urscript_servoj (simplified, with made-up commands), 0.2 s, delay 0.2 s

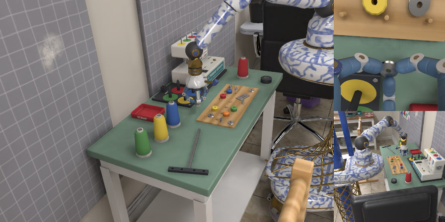R joints -40 68 -3 69 4 43 -28, 509 361 780, 1 0 -100, 43 90 1, 20, tips 0 -18 132, 16 9 132, -16 8 132. Torso joints 586. Base. Camera -53 1479 1470, 47 -73 -50, -86 -50 -10
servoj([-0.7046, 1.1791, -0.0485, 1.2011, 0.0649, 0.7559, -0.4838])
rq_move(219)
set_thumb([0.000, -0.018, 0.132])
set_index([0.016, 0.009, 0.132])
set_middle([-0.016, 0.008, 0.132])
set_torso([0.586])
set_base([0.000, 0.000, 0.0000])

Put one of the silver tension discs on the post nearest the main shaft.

servoj([-0.5795, 0.9504, -0.0399, 1.4639, 0.0512, 0.7275, -0.5870])
rq_move(246)
set_thumb([0.000, -0.016, 0.131])
set_index([0.013, 0.008, 0.130])
set_middle([-0.013, 0.007, 0.131])
